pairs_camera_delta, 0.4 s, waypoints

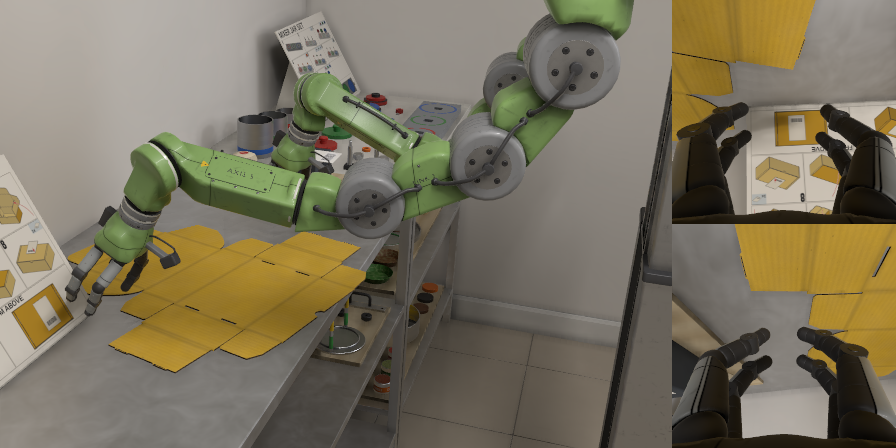R -120 -54 1739, -34 77 54, -53 32 -79, 29, tips 18 -23 146, 18 23 146, -18 23 146, -18 -23 146. L -373 103 1339, -48 75 45, -34 31 -89, 80, tips 18 48 147, 18 -48 147, -18 -48 147, -18 48 147. Base. Camera 720, 3 -92 -39

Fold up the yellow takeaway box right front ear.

R: position x=-12 y=+61 z=+27 rotation rx=+0.0 ry=+0.0 rz=-0.1 grip=+1 thumb thumb_x=+0 thumb_y=+0 thumb_z=+0 index index_x=+0 index_y=+0 index_z=+0 middle middle_x=+0 middle_y=+0 middle_z=+0 ring ring_x=+0 ring_y=+0 ring_z=+0 | L: position x=-6 y=+57 z=+38 rotation rx=+0.0 ry=+0.5 rz=+0.1 grip=+1 thumb thumb_x=+0 thumb_y=+0 thumb_z=+0 index index_x=+0 index_y=+0 index_z=+0 middle middle_x=+0 middle_y=+0 middle_z=+0 ring ring_x=+0 ring_y=+0 ring_z=+0 | base forward=+0 left=+0 turn_left=+0.0
